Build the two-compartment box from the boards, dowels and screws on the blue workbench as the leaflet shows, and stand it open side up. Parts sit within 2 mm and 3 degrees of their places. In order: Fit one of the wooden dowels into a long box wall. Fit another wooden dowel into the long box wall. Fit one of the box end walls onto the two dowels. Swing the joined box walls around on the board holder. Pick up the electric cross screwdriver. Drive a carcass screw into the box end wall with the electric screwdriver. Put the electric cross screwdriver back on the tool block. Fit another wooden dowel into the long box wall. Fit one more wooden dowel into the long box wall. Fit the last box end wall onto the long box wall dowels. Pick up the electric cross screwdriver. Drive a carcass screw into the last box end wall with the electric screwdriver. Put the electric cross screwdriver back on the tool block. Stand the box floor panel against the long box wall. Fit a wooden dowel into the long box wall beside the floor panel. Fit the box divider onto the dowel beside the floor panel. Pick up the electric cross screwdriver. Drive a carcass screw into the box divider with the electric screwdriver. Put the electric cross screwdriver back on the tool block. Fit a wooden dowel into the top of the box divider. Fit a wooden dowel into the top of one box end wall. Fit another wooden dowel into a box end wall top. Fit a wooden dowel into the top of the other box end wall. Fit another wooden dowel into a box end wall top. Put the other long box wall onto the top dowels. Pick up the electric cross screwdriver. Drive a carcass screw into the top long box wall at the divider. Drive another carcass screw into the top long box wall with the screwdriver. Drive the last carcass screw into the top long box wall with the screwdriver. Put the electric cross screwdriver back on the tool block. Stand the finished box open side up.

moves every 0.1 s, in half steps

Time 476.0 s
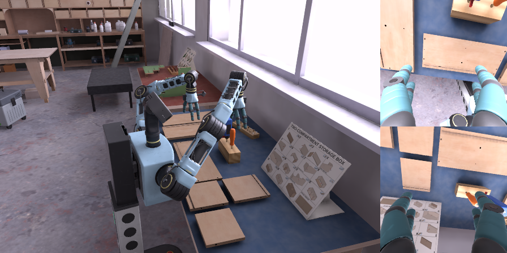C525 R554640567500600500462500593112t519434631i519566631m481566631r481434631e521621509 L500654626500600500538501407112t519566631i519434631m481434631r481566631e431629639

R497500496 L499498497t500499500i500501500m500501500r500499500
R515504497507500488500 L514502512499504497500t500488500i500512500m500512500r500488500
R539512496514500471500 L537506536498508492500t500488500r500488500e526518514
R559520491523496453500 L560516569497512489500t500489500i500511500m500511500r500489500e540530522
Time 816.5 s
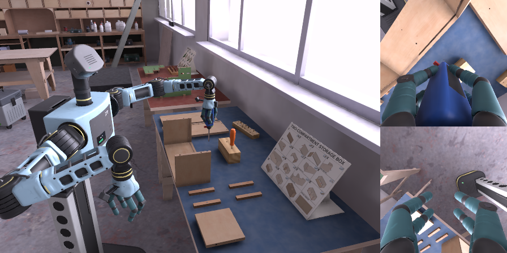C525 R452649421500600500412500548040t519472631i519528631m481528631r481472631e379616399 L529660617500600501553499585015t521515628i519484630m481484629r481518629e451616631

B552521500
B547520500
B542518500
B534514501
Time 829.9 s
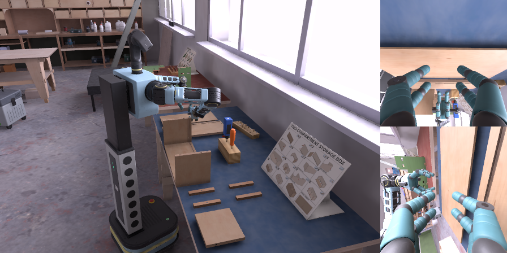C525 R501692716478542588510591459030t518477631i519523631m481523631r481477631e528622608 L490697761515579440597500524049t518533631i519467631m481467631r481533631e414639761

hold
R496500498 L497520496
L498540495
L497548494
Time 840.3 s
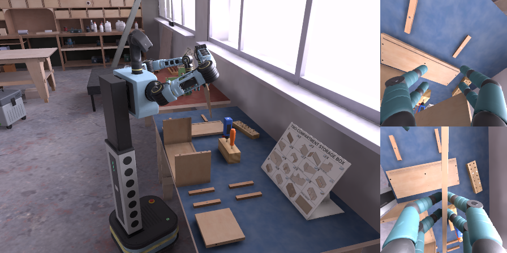C525 R523627683512599509599488509000t519493629i519507631m481507630r481493630e521586603 L504655739518596481573500568059t518538631i519463631m481462631r481538631e419617762

R487520477479472523500
R492510486488484514500
hold
hold
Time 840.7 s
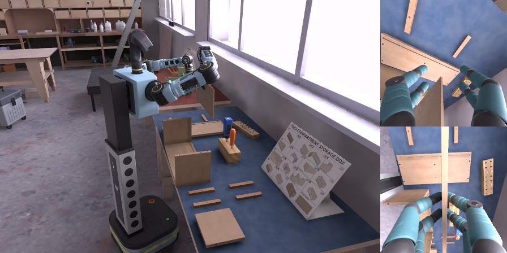C525 R521630680501600501598499521000t519493629i519507631m481507630r481493630e522588604 L504655739518596481573500568059t518538631i519463631m481462631r481538631e419617762

hold
hold
B499499500
B494494500
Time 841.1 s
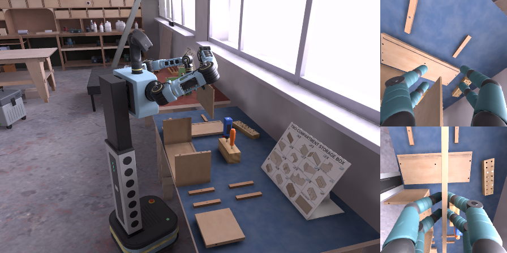C525 R521630680500600500598500521000t519493629i519507631m481507630r481493630e522588604 L504655738518596481573500568059t518538631i519463631m481462631r481538631e419617762

Rt499535471i500452435m500452435 B486487500
B478478500
B470471500
B463464500
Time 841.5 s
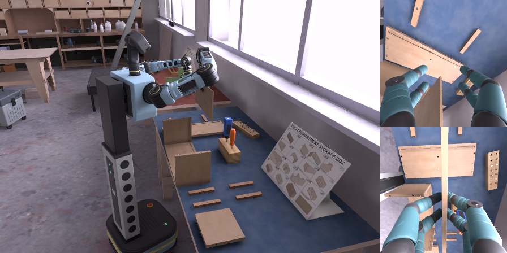C525 R519630667500600500598500521000t518493629i519507631m481507630r481493630e520588592 L501655725518596481573500568059t518538631i519463631m481462631r481538631e417617751

B458459500
B455455500
B452453501
B450451501
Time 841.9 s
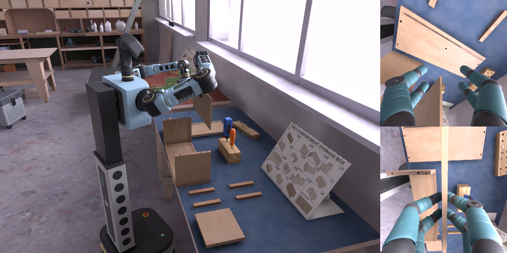C525 R514630640500600500598500522000t518493629i519507631m481507630r481493630e516588567 L497655698518596481573500568059t518538631i519463631m481462631r481538631e413617725

B451452500
B453454500
B456457500
B460461500
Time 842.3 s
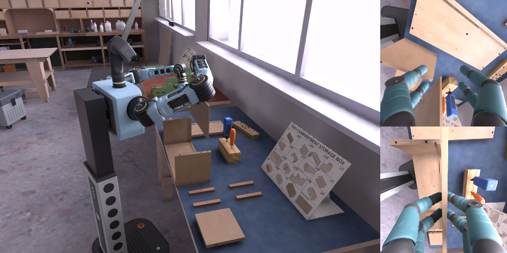C525 R510630615500600501598500522000t518493629i519507631m481507630r481493630e511588540 L493655674518597481573499568059t518538631i519463631m481462631r481538631e408617698

B467467500
R497498505 B474475500
B482482500
B490490500
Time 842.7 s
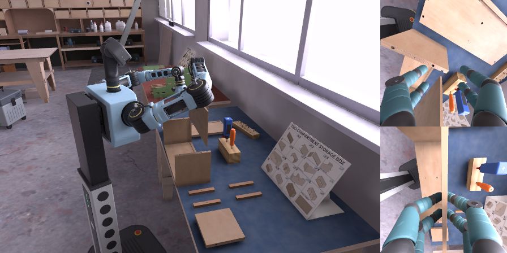C525 R508630599500600501598500522000t518493629i519507631m481507630r481493630e509588525 L490655657518597481573499568059t518538631i519463631m481462631r481538631e406617682

Rt500535472i500452434
hold
hold
hold
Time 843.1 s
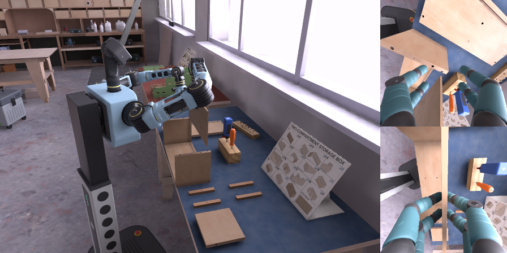C525 R508630600500600500598500522000t519493629i519507631m481507630r481493630e508588523 L490655658518596481573500568059t518538631i519463631m481462631r481538631e405617681

hold
hold
hold
hold
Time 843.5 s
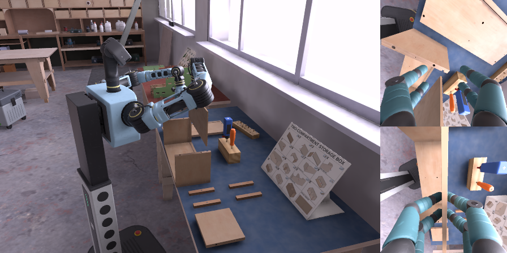C525 R508630599500600501598500522000t519493629i519507631m481507630r481493630e508588523 L490655657518596481573500568059t518538631i519463631m481462631r481538631e405617681

hold
hold
hold
hold
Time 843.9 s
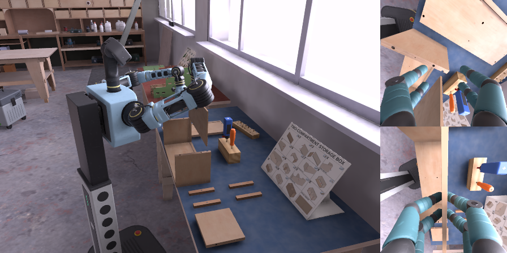C525 R508630599500600500598500522000t519493629i519507631m481507630r481493630e508588523 L490655657518596481573500568059t518538631i519463631m481462631r481538631e405617681

hold
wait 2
R497506501503498499500
R496512503504498497500
R496518503506498497500t499534473
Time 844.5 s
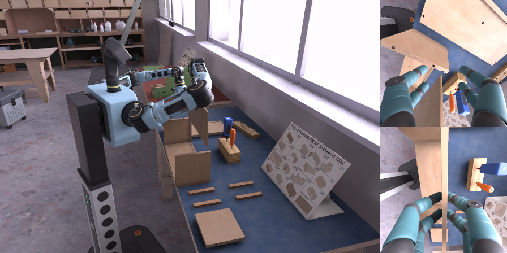C525 R508631599501600501597499522000t519493629i519507631m481507630r481493630e509588523 L490655657518596481573500568059t518538631i519463631m481462631r481538631e405617681

R496516503506498497500
R496512503
R496504500
hold
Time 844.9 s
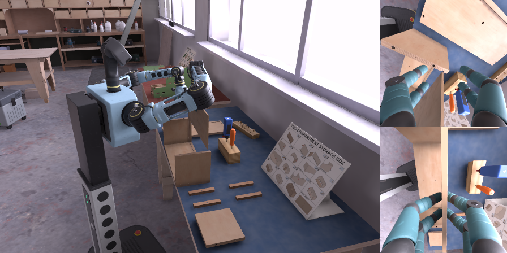C525 R508634600502600504597497523000t518493629i519507630m481507630r481493630e509589522 L490655657518596481573500568059t518538631i519463631m481462631r481538631e405617681

hold
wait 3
R498500499
R498504499
R498506499500498500500
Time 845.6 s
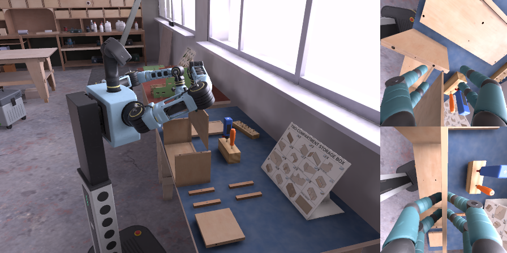C525 R508635600502600504597497523000t518493629i519507630m481507630r481493630e509590522 L490655657518596481573500568059t518538631i519463631m481462631r481538631e405617681

R498502499500496500500
R498500499
hold
R496498498
R496498498501504498500
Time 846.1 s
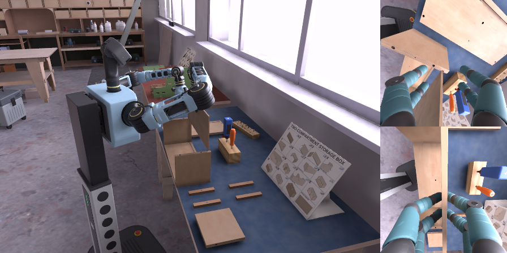C525 R508635600502600504597497525000t518493629i519507630m481507630r481493630e509590522 L490655657518596481573500568059t518538631i519463631m481462631r481538631e405617681

R496498498500506500500
R496498498500508500500
hold
R498498499
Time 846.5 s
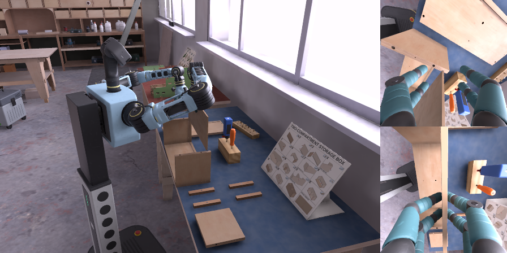C525 R508635600502600504598497521000t518493629i519507630m481507630r481493630e509590522 L490655657518596481573500568059t518538631i519463631m481462631r481538631e405617681

R498498499501498498500t500534474i500453433m500452434
R498498499501496498500
R496498498501494498500
R496498498500494500500
